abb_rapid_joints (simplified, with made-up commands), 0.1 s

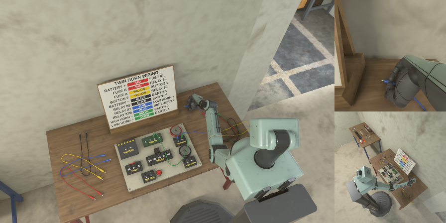R joints 18 27 64 24 -52 6, 774 -103 0, 18 43 -88, 92 -39 0, 0, tips 22 42 128, 25 65 131, 8 52 81, -14 49 72. Torso joints 676. Base. Camera -202 447 1574, 52 -21 -83, -34 -94 3
MoveAbsJ [17.7,26.8,64.5,23.9,-51.8,6.3], v10, fine, tool0;
g_MoveTo 0.0;
Set_thumb [22.4,42.1,128.3];
Set_index [25.0,65.3,130.7];
Set_middle [8.4,52.3,80.6];
Set_ring [-13.5,48.9,72.4];
Set_torso [675.6];
Set_base [0.0,0.0,0.0];

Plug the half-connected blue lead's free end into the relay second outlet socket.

MoveAbsJ [17.7,26.7,66.3,23.4,-53.5,7.2], v80, fine, tool0;
g_MoveTo 0.1;
Set_thumb [22.5,45.2,127.2];
Set_index [24.8,62.4,129.6];
Set_middle [8.4,53.3,78.6];
Set_ring [-13.5,49.6,70.3];
